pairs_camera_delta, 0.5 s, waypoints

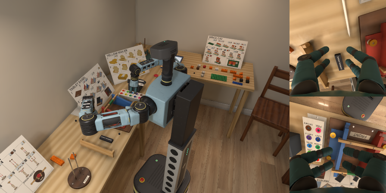R -88 -32 1684, -7 76 64, -13 63 -76, 20, tips 19 -17 109, 19 18 109, -19 17 109, -19 -18 109. L -366 198 1486, -1 77 64, 60 -51 62, 41, tips 19 29 131, 19 -29 131, -19 -29 131, -19 29 131. Base. Camera 1212, 1 -77 -64

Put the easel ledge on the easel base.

R: position x=+40 y=+32 z=-15 rotation rx=+1.2 ry=-29.3 rz=-28.2 grip=+1 thumb thumb_x=+0 thumb_y=+0 thumb_z=+0 index index_x=+0 index_y=+0 index_z=+0 middle middle_x=+0 middle_y=+0 middle_z=+0 ring ring_x=+0 ring_y=+0 ring_z=+0 | L: position x=+0 y=+0 z=-1 rotation rx=+0.2 ry=+0.1 rz=+0.0 grip=+1 index index_x=+0 index_y=+0 index_z=+0 middle middle_x=+0 middle_y=+0 middle_z=+0 ring ring_x=+0 ring_y=+0 ring_z=+0 | base forward=+0 left=+0 turn_left=+0.0
